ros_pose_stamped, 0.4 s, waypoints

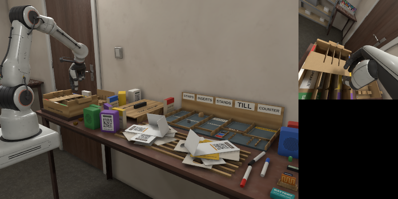R 549 307 160, -1 2 -100, 37 93 1, 24, tips 22 44 177, 34 89 178, 9 89 178, -14 57 94, -30 55 85. Base. Camera -315 -1089 470, 74 63 -25, 64 -77 -2
pose: {position: {x: 0.5490, y: 0.3074, z: 0.1596}, orientation: {x: -0.187, y: -0.982, z: -0.007, w: 0.006}}
gripper: {position: 0.0243}
thumb: {thumb_x: 0.0216, thumb_y: 0.0438, thumb_z: 0.1766}
index: {index_x: 0.0338, index_y: 0.0894, index_z: 0.1778}
middle: {middle_x: 0.0092, middle_y: 0.0894, middle_z: 0.1777}
ring: {ring_x: -0.0141, ring_y: 0.0570, ring_z: 0.0942}
little: {little_x: -0.0298, little_y: 0.0554, little_z: 0.0849}
base: {forward: 0.0000, left: 0.0000, turn_left: 0.000}

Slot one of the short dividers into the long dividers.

pose: {position: {x: 0.5655, y: 0.3004, z: 0.1590}, orientation: {x: -0.014, y: -1.000, z: -0.001, w: -0.001}}
gripper: {position: 0.0240}
thumb: {thumb_x: 0.0215, thumb_y: 0.0443, thumb_z: 0.1758}
index: {index_x: 0.0334, index_y: 0.0892, index_z: 0.1779}
middle: {middle_x: 0.0092, middle_y: 0.0897, middle_z: 0.1778}
ring: {ring_x: -0.0144, ring_y: 0.0571, ring_z: 0.0943}
little: {little_x: -0.0297, little_y: 0.0552, little_z: 0.0845}
base: {forward: 0.0000, left: -0.0002, turn_left: 0.000}
